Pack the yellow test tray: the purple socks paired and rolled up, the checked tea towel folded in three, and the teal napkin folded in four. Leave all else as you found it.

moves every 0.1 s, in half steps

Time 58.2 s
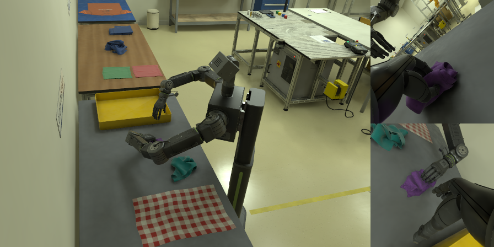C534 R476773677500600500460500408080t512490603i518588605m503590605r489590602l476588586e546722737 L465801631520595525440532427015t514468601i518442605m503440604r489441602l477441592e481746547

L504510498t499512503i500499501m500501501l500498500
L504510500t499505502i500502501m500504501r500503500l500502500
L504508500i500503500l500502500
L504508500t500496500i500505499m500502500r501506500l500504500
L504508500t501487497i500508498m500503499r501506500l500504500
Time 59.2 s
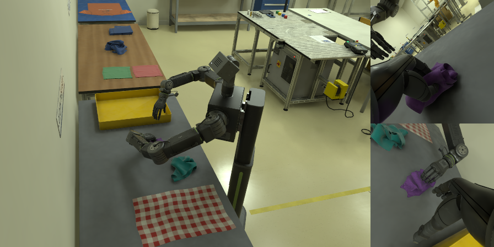C534 R476773677500600500460500408080t512490603i518588605m503590605r489590602l476588586e546722737 L466801631520595525440532427007t513464601i517446605m503444604r489445602l477447592e481746547

Lt503478488r501506498l500502500
Li500520493m501510498
Lt504477487l500502500
L504510498m501510497
Lt503476487i499520492l500501500
Ll500501500
Li500521492m500510497
L502510499t504475486l500501500
hold
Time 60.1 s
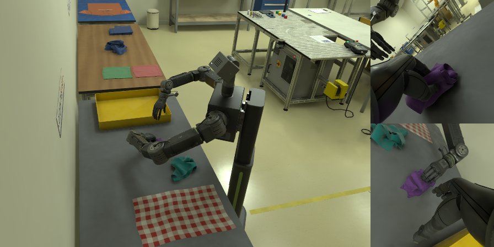C534 R476773677500600500460500408080t512490603i518588605m503590605r489590602l476588586e546722737 L466801632520595525440532427006t513464602i515447605m503445605r490447602l477450592e481746547

Lm501511496l500501500
Li501522491l500501500
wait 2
Lt503474485i495520492l500501500
hold
L504508498496500502500
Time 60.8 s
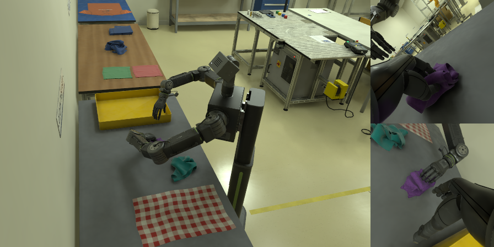C534 R476773677500600500460500408080t512490603i518588605m503590605r489590602l476588586e546722737 L466801632520595525440532427005t515465602i522449606m504446604r490448601l477452592e481746548

L508500503485500511500t503473484i495520491
L514486512473500523500
L524468525450500541500t503473484
L535452541432500555500e453390564
L549450559419500565500m500509497r500502500e451370619
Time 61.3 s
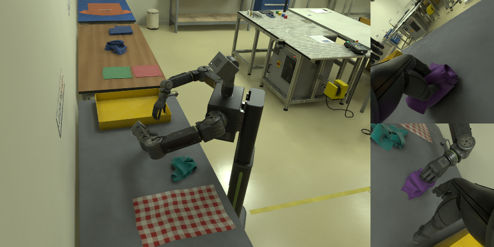C534 R476773677501600500460500408080t512490603i518588605m503590605r489590602l476588586e546722737 L469797634503600502436504423004t513465602i517448606m504448604r490450601l477452592e477736551

L560458574415498571500i500521491m500509497
L566486583417498570500r500502500l500501500
L569512586426498565500t504475486i501520492e527440726
L563532575440500554500t504478490i502517494m501507498e548482703
L552540560455500541500t503480491i501516494m501506498e556518656
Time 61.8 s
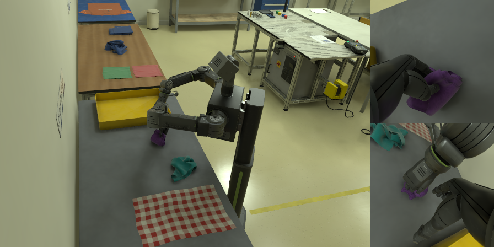C534 R476773678501600499460500408080t512490603i518588605m503590605r489590602l476588586e546722737 L479795648462579451450438439004t514465602i518449606m503449605r490451601l477453592e476719588

L536532539472500527500t501487494i499512495m500504498r500499500l500498500e545536598
L525522522485500515500t500498499i500505498m500501499r500498501l500495500e530536555
L516506513t499512501i500494499m500494500r500491501l500489500e516528528
L513492510t499508502i499498500m500498501r500497501l500494500e508520508
L510466509508500492500t499513501i499492500m500494501r500493500l500492500e494502485
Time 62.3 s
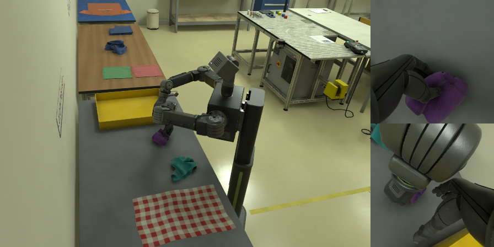C534 R476773677501600500460500408080t512490603i518588605m503590605r489590602l476588586e546722737 L484798654453566442458425449016t513474604i518446605m504445605r490445602l477444592e482724601

L507442506521498482500t500507500i500497500m500498500r500498500l500497500e478484459
L489420485541494469500t500508500i500493500m500493500r500493500l500493500e455452406
Re499506498 L467408460557486460500t500508500i500492500m500491500r500491500l500491500e442444351
L438412427565464463500t500506500e448458309
L415424404565442470500i500496500e468482283
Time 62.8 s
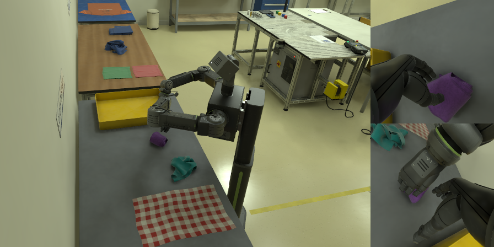C534 R476774677501600499460500408080t512490603i518588605m503590605r489590602l476588586e546722737 L481785651470587460451450429038t512486605i517436605m504436605r490435602l477433592e474717581

L396442386559418479500e492496279
R503498497 L388456376552404484500t500502500i500498500m500499500r500499500l500499500e516504289
R506502489501504502500 L387466374545394489500t500503500i500497500m500497500r500497500l500497500e534506307
R507502475501506502500 L391472377539390494500t500502500i500498500m500498500r500498500l500498500e545502332
R511506454501514502500 L398482385530386500500t500505500i500495500m500495500r500495500l501497500
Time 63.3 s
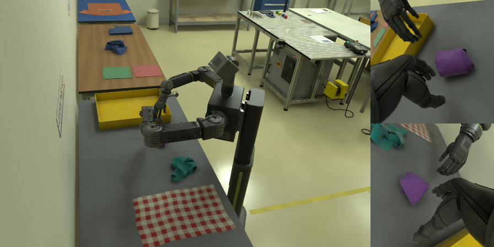C534 R476774676500600500459500409080t512490603i518588605m503590605r489590602l476588586e546723737 L461776629497599485504485401044t512489604i517432605m504432605r490432602l477430592e476717541

R516508436500518500500 L406488392522386506500t500502500i500498500m500498500r500498500l500498500
R519510422500522500500 L413494398517384508500t500507500i500493500m500493500r500493500l501496500
R520512415500524500500 L414496402513384510500t500502500i500498500m500498500r500498500l500498500
R521514413500526500500 L416498406511384510500t500507500i500494500m500494500r500494500l500496499
R520512415501526502500 L419498408509388511500l500495498
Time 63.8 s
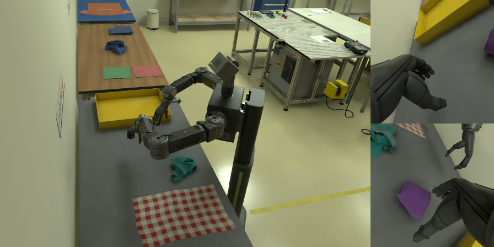C534 R479776662500600501446501416080t512490603i518588605m503590605r489590602l476588586e542724735 L442775609500600497574498433056t512495604i518426605m504426605r490426602l477426592e484718524

R519510429501522502500 L433498424508406509500i500496500m500496500l500496499e509510490
R516508445499516503500 L449498442506428508500e503502497
R510504467498510501500 L470498465502456506500l500499500e499502503
L486500482e496500506
Le496500506
